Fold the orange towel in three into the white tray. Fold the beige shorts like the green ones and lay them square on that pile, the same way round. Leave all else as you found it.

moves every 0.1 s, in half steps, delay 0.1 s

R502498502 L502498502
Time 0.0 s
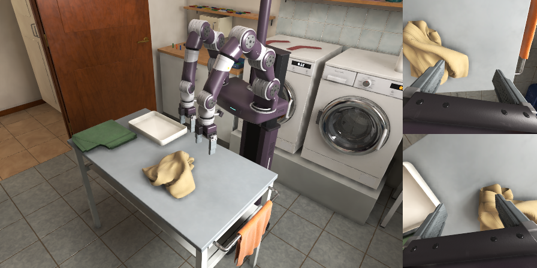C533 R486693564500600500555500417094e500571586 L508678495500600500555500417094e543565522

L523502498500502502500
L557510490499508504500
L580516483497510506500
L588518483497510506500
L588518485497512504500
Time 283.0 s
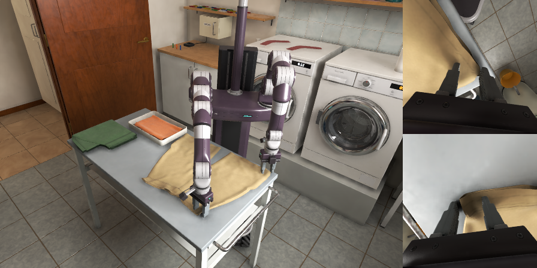C533 R505733453499600500430499571046e504641512 L591733520500600500600500508040e592606528

hold
L498500500
hold
L498498502500500500511
L496498501
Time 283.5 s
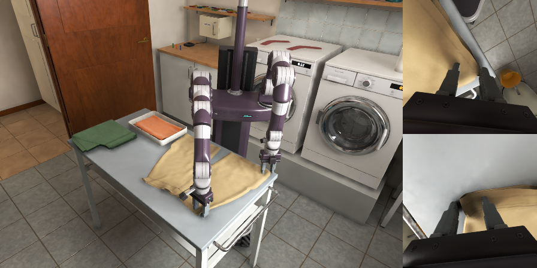C533 R505733453499600500430499571046e504641512 L591733519500600500600500508040e592606528

L494500501
L496504501
L498506502
L500506500
L500506500
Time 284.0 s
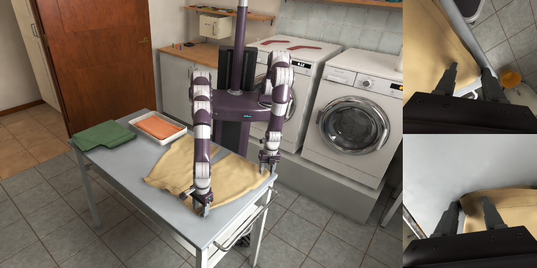C533 R505733453499600500430499571046e504641512 L590734519500600500600500508051e591607528

hold
L500504502
hold
hold
hold
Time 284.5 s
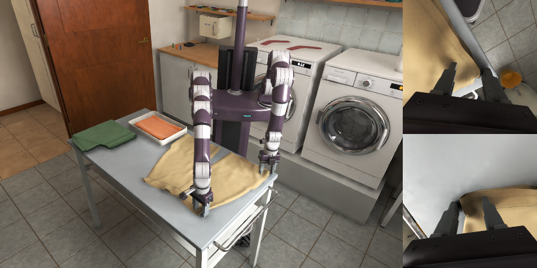C533 R505733453499600500430499571046e504641512 L590734519500600500600500508051e591607529

hold
R500508502500500498491 L500504502500500500487
hold
hold
hold
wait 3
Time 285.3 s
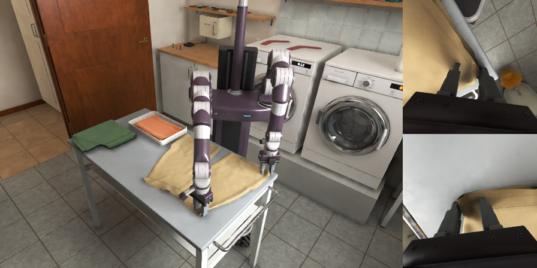C533 R505733453500600501430499571037e504641512 L590734519500600500600500508038e591608530

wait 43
R502508502498500500490 L500504502500500500490
hold
R502508502498500498497 L501504504500500498497
R502508502500500498500 L501504504
hold
L501504504500500500500
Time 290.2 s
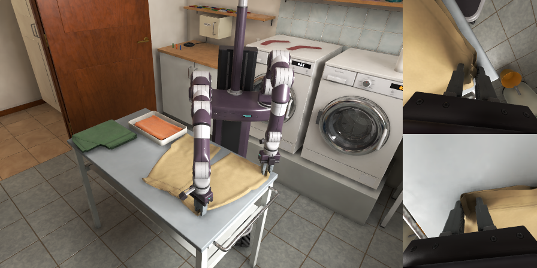C533 R505733453500600500430500571025e504641512 L590734519500600500600500508025e591607528

hold
hold
R502508502498500498490 L501504504500500500490
hold
hold
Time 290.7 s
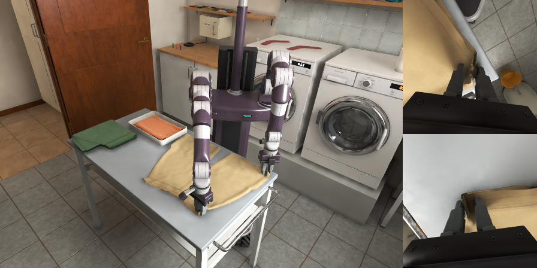C533 R505733453500600500430500571017e504641512 L590734519500600500600500508018e591607528

R500508502500500500500
R500508502500500500492 L501504504502500500492
R502508502500500500492 L501504504502500500492
R502508502500500500495
R502508502500500500495
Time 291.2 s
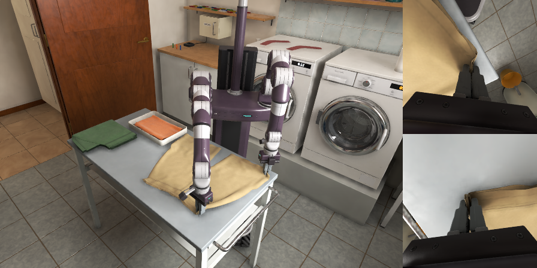C533 R505733453500600500430500571009e504641512 L590734519500600500600500508007e591608529

hold
hold
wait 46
R497492504492500499500 L497482506500506500500
R495476507486502498500 L493460507500514500500
R492464511482502499500 L491448507500518500495
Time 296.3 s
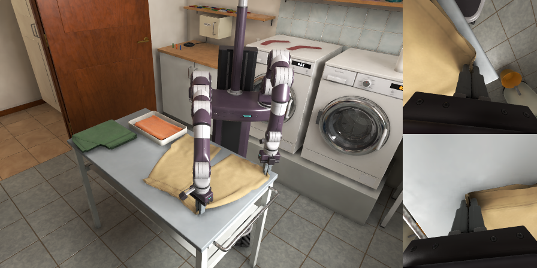C533 R505733453500600499430500571006e504638512 L589733519500600500600500507006e591606530

R492458511484502499500e498450502 L488446508500518498500e486446477
R492460513484502499500 L484446507500520498500
R490466510484502499500e497462506 L481448507502524500500e480448484
R488468510486502500500e497476506 L481448507500526500500e481450493
R488466508486502498500e497482508 L480448511500526500500e480450497
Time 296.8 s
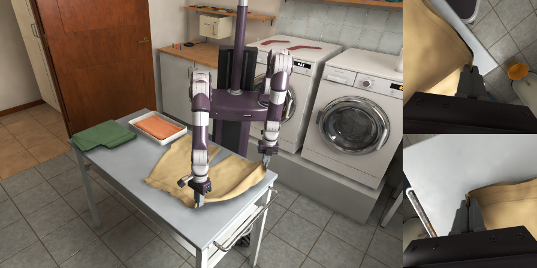C533 R503724455500599485431511572006e503619514 L586719520500600500599500489004e588592530

R490468510486502498500e494482513 L478452510500526500500e479454502
R490470510484500499500 L476454512502528500500
R488474510486500500500 L473458514502528500500
R486476512488500500500 L473462514500528500500
R486476512490500500500 L473464514500528500500
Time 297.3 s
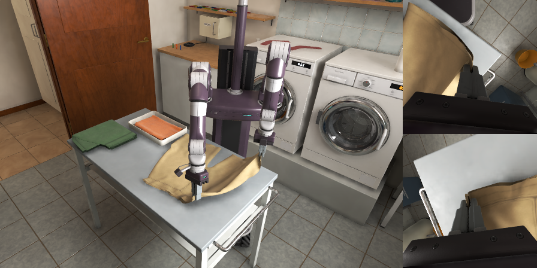C533 R500717457501596472432521570006e501610520 L580706522500600500594500466004e583580534

R486478512490500500500 L471466513500528500500
R486480512490500498500 L469468515502526500500
R486480512490500498500e492490509 L467470515502528500500e481476525
R484480511490500500500 L467472517500528500500
R483484513490500500500 L469476517500526500500
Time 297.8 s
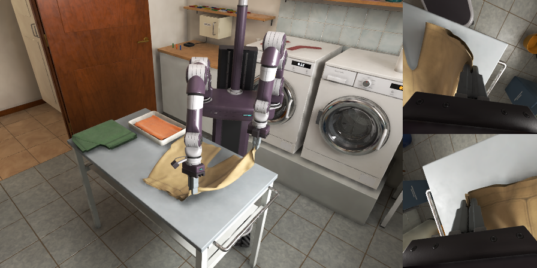C533 R496712460501593464432527568006e499603524 L572698526500600500583500444004e579573543

R488492512 L480484513500516500500
hold
hold
hold
hold
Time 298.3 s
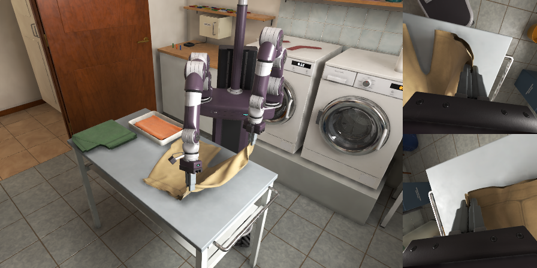C533 R494710462501591460432530567006e497602527 L567694528500600500576500434004e577570546

R502496502 L500498502500502500500
L501498504
R502496500
hold
hold
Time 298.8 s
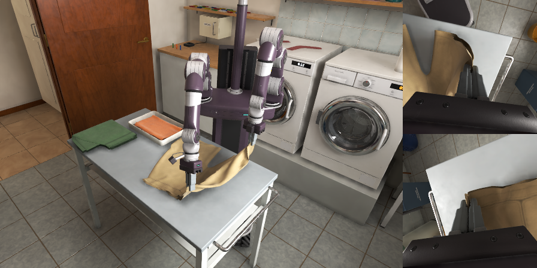C533 R494709462501591460432530567006e497601527 L568694528500600500575500434004e577570546

hold
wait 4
B499498500
B494491500
B485480500
B477469501
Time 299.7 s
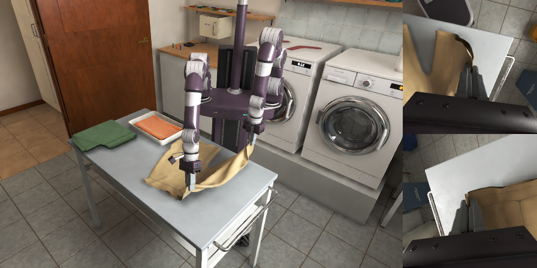C533 R493710463501592460432530567006e496601528 L566695529500600500575500434004e576570547

R492494509498500500500 B470460501
B466454500
L498500500500500500500 B463450500
L500500498 B463450500
B465453500
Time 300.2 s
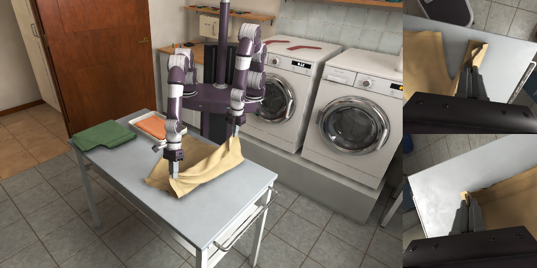C533 R472709483501591459432530567006e477601545 L545695549500600500575500434004e557570565

B470459500
B477469500
B486481500
B494492500
hold
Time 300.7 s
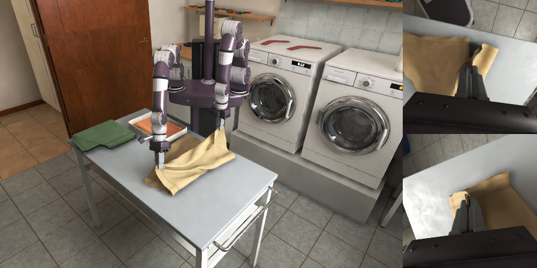C533 R456709497501591459432531567006e460601561 L529694563500600500575499434004e540570580

R505500497
hold
hold
hold
hold
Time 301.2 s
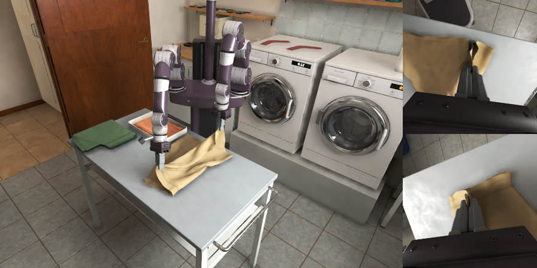C533 R456709496501591459432530567006e460601561 L530695563500600500575500434004e540570581

hold
hold
hold
hold
hold
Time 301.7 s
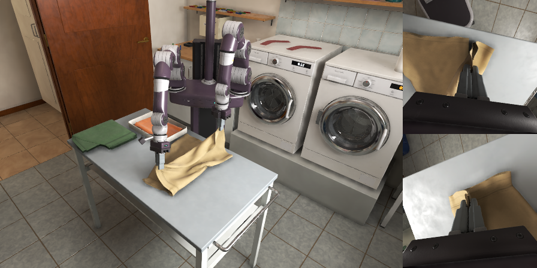C533 R457709496501591460432530567006e460601561 L530695562500600500575500434004e540570581

hold
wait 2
R502498500 L502498500 B499499500
R506498499 L506498499 B498498500
R509498497 L509498497 B497496500
R509496493 L509498495 B497495500
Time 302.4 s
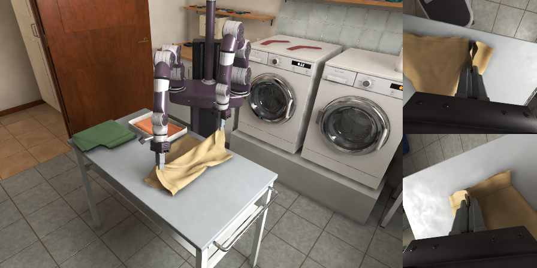C533 R457709496501591460432530567006e460601561 L530695562500600500575500434004e540570581

R512498492 L510498492 B496494500
R512498490 L512498490 B495493500
R516498489 L516500489 B494491500
R519496487 L518498489 B494491500
R519498487 L519498487 B493490500
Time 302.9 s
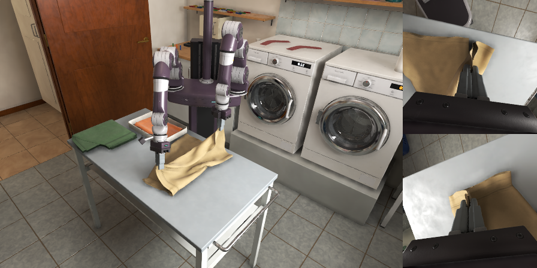C533 R457709496501592460432530567006e458602562 L530695562500600500575500434004e539571582

R521498483 L521498485 B492489500
R523498484 L521498485 B492488500
R523496484 L523498484 B492488499
R524496480 L523498482 B491487499
R526498480 L526498480 B490486500
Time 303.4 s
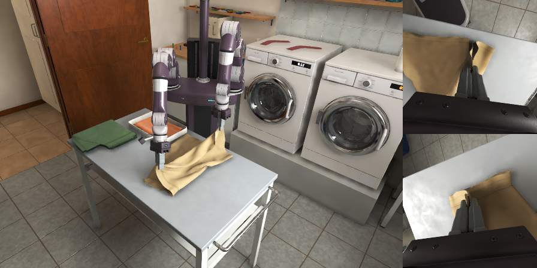C533 R456709496500591460432530567006e456603564 L530695562500600500575500434004e537571584

R528498480 L525498482 B490486500
R526496480 L525498482 B490486500
R526498480 L526498480 B490486500
R528498478 L528500478 B490485500
R528498480 L526500480 B490486500
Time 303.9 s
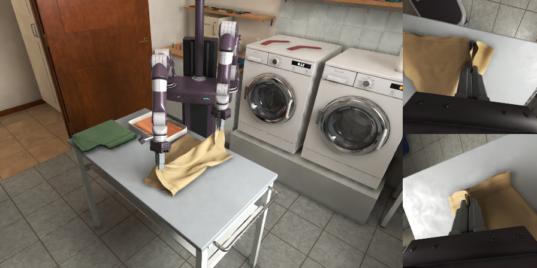C533 R457710496500592460432530567006e454607568 L530695562500600500575500434004e535572587

R523498482 L524498480 B491486500
R526498480 L526498480 B491486500
R526496480 L525498482 B491486500
R523498482 L523498482 B491487500
R523498484 L523498484 B491488500
